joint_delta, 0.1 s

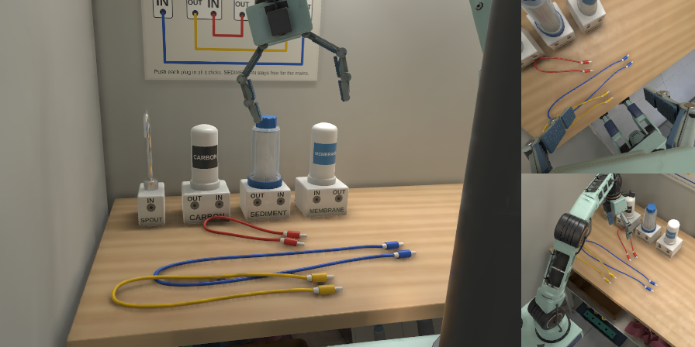R joints 6 26 28 81 -25 86 40, 520 52 279, -7 -27 -96, -25 -93 28, 138. Torso joints 332. Camera -205 260 382, 94 -18 -27, -18 -98 2

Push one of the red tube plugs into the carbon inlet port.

R566549612528404466616500
